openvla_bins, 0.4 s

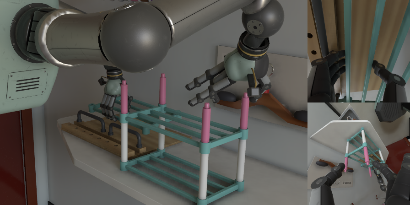R 184 -13 1009, -8 63 78, -99 1 -11, 69, tips 0 -44 145, 23 103 129, 0 42 147, -23 103 129. L -135 41 1740, 8 93 35, 73 -29 61, 61, tips 0 40 145, 23 -38 146, 0 -38 147, -23 -38 147. Base. Camera 593, 2 -96 -27

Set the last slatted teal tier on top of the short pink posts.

127 128 128 128 128 128 141 128 128 128 128 128 128 128 128 128 128 128 128 92 91 77 146 133 109 93 128 130 129 128 128 128 128 127 128 128 128 128 128 128 128
